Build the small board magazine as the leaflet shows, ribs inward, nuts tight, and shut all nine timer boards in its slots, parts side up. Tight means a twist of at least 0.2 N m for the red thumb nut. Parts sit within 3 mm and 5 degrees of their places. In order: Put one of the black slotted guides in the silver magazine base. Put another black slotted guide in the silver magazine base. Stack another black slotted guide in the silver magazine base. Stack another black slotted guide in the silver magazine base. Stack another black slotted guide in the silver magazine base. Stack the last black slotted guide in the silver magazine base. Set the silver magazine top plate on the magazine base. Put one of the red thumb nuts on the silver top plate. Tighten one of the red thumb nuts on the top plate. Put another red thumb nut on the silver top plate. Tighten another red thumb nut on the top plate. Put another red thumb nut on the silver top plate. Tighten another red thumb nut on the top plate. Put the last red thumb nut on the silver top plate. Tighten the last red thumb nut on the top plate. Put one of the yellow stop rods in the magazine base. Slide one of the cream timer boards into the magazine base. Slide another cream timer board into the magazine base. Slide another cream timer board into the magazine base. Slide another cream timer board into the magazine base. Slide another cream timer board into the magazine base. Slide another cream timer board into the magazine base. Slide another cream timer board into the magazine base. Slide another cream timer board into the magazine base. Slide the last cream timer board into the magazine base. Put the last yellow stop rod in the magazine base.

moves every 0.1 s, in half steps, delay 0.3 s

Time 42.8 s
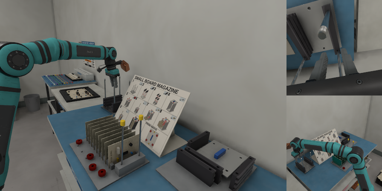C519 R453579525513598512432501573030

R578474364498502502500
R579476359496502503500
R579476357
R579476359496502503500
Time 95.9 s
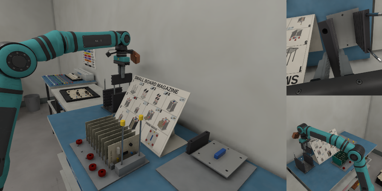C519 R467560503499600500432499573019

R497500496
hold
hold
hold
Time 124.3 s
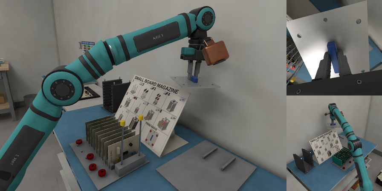C519 R551539425501600501598498521016

R387456611500426498500
R385458611500426498500
R385462613500426500500
R383470614500424500500
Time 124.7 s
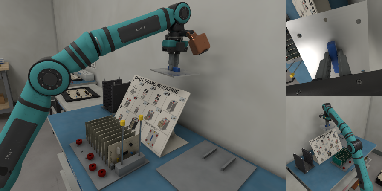C519 R532532444502600501580498560016

R383480616500422500500
R383492616498422500500
R383500616498422500500
R383512614500422500500
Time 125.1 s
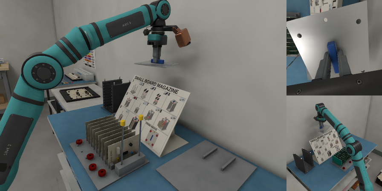C519 R514528463502600501546498589016

R385524613500420500500
R385534611500422500500
R387540611500422500500
R388548609500422502500
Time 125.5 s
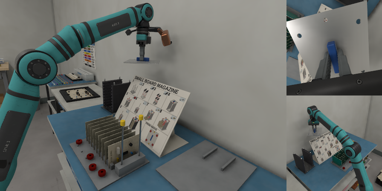C519 R495530482501600500502500600016

R391554602500424502500
R405568584500432502500
R420582562500442502500
R445590528500458502500
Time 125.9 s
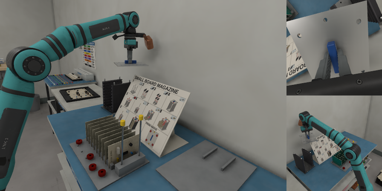C519 R476538500501600500458500591016

R466588503500472502500
R484572486500486500500
R495552482
R498528486502498500500
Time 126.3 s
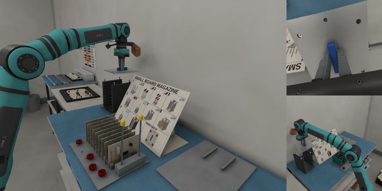C519 R466552507500600499434500575016

hold
hold
hold
R500496498
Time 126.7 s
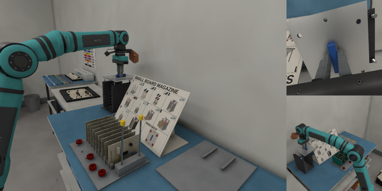C519 R465560505500600500432500573016

hold
hold
hold
hold
R501496496
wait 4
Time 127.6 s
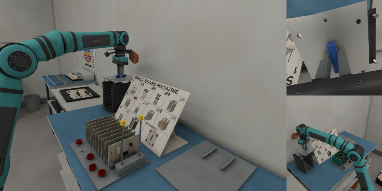C519 R465560505500600500432500573016

R491496507
R480496517
R466498533
R458500542
R461506538
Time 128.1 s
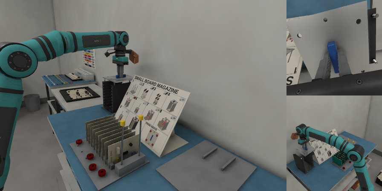C519 R464560506500600500432500573016

R473508526500500500500
R486506512
hold
hold
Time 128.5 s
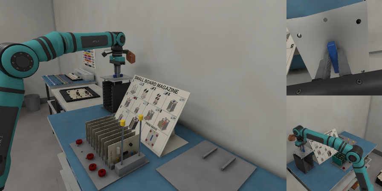C519 R458562513500600500432500573016

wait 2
R500500498
R500504498
R500508498
R499508496
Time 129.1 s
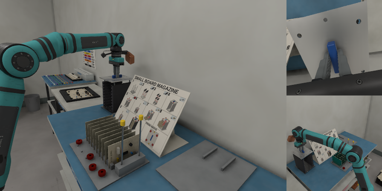C519 R458562513500600500432500573016

R499510496
R499510496
R500510498
R500510498
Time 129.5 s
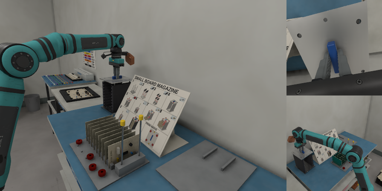C519 R458565513500600500432500573016

R500510498
R498508498
R498504498
hold
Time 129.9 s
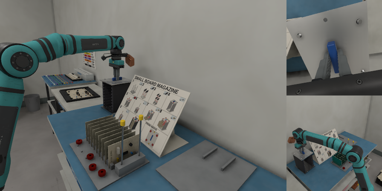C519 R458567513500600500432500573016

hold
hold
R500498498500500500515
hold
hold
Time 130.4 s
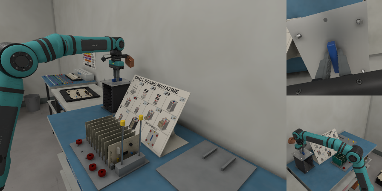C519 R457568513500600500432500573016

hold
hold
hold
R499484496
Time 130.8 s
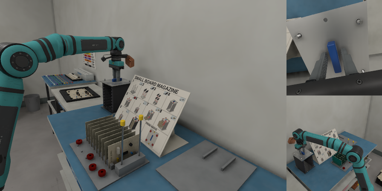C519 R457568513500600500432500573031

R499470496
R499452494
R499444490500504500500
R498456472500518500500
R495478448500534500506
